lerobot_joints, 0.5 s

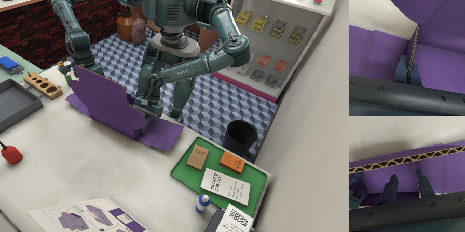R joints 92 24 -101 82 92 -66 59, 546 -57 909, 14 20 -97, 0 -98 -20, 39. L joints 88 36 -116 100 49 -54 82, 547 162 824, 51 -1 -86, -2 -100 0, 3. Torso joints 381. Base. Camera 977 467 1495, -62 -25 -74, -45 89 8
{"right_j1.pos": 92.1, "right_j2.pos": 23.9, "right_j3.pos": -101.3, "right_j4.pos": 82.1, "right_j5.pos": 92.3, "right_j6.pos": -65.9, "right_j7.pos": 58.6, "right_grip.pos": 35, "left_j1.pos": 87.9, "left_j2.pos": 36.5, "left_j3.pos": -115.8, "left_j4.pos": 99.5, "left_j5.pos": 49.0, "left_j6.pos": -54.2, "left_j7.pos": 82.2, "left_grip.pos": 2, "t1.pos": 380.5, "forward.pos": 0.0, "left.pos": 0.0, "turn_left.pos": 0.0}

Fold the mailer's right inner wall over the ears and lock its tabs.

{"right_j1.pos": 83.8, "right_j2.pos": 44.0, "right_j3.pos": -91.8, "right_j4.pos": 76.1, "right_j5.pos": 111.8, "right_j6.pos": -68.0, "right_j7.pos": 25.9, "right_grip.pos": 0, "left_j1.pos": 87.4, "left_j2.pos": 36.3, "left_j3.pos": -115.9, "left_j4.pos": 99.2, "left_j5.pos": 49.0, "left_j6.pos": -53.5, "left_j7.pos": 82.2, "left_grip.pos": 3, "t1.pos": 380.2, "forward.pos": 0.0, "left.pos": 0.0, "turn_left.pos": 0.0}
